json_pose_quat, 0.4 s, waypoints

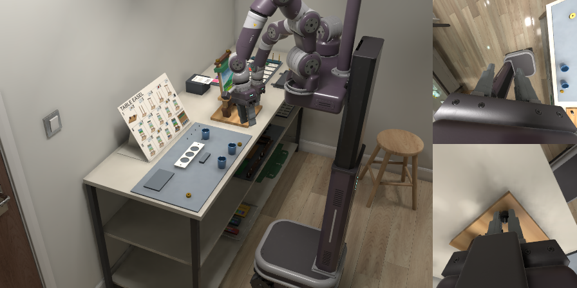R 445 -393 843, 0 0 -100, -87 49 0, 16. L 192 410 1224, -25 9 -96, 84 -47 -27, 40. Base. Camera -317 1801 2112, 35 -75 -56, -91 -42 0
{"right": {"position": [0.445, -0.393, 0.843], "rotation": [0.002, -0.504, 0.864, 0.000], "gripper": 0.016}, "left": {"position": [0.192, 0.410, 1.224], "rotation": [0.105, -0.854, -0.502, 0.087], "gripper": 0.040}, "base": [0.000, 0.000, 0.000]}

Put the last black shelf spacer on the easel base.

{"right": {"position": [0.445, -0.393, 0.833], "rotation": [0.003, -0.505, 0.863, -0.002], "gripper": 0.000}}
